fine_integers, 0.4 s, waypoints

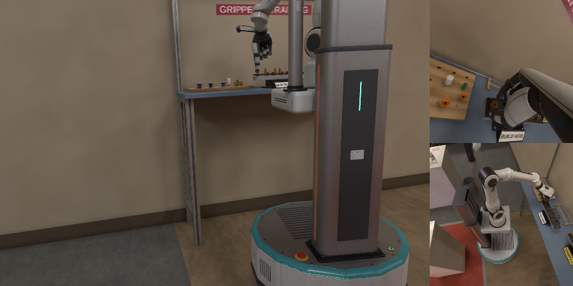R 539 157 973, 11 -7 -99, 97 -20 12, 14, tips 31 40 177, 30 94 178, 7 57 91, -14 53 84, -30 53 77. Base. Camera -1203 552 934, 97 -7 -21, -9 -100 -5
53887,15698,97267,23365,19034,574,1361,3106,4035,17677,3018,9377,17816,746,5675,9092,-1396,5348,8390,-3022,5347,7669,0,0,0

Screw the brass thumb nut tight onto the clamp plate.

54482,15542,97354,18623,24436,692,1371,3095,4025,17677,3019,9357,17812,747,5684,9094,-1426,5366,8348,-2940,5358,7696,7,8,0
